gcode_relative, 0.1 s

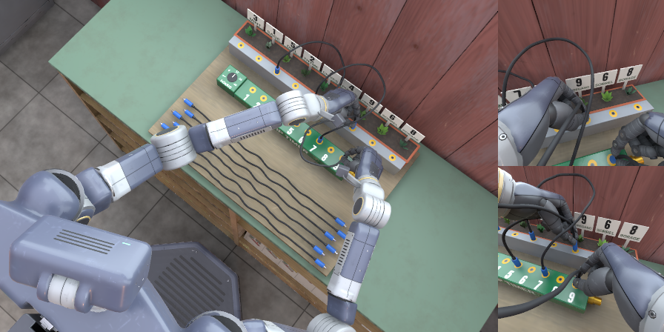R 641 -167 91, 7 54 -84, 100 1 9, 0, tips 15 39 125, 16 56 126, 7 43 72, -10 40 64, -21 39 58. L 721 -121 121, 11 -54 -83, -99 -8 -8, 0, tips 15 -38 125, 16 -57 126, 7 -44 71, -10 -40 63, -21 -39 58. Base. Camera 170 -211 1363, 21 17 -96, 64 -77 1

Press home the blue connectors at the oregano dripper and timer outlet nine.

T1 G91 G1 X1.6 Y0.4 Z-0.9
T1 M100 (middle) 0.0 0.1 -1.7
T1 M100 (ring) 0.0 0.0 -1.7
T2 G91 G1 X-0.5 Y-0.8 Z-0.9
T2 M100 (index) 0.3 1.0 -0.3
T2 M100 (middle) 0.3 0.0 -1.1
T2 M100 (ring) 0.0 0.0 -1.1
